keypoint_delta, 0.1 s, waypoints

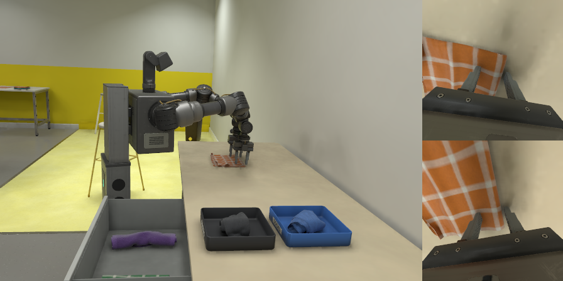R 199 547 1899, -5 100 -1, 99 5 13, 50. L 177 547 2056, -5 100 0, 99 5 12, 52. Base. Camera 1385, 1 22 98, 100 -5 0

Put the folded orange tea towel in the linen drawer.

R496506500508501501496499500 L497506499495500500507501501 B500500500
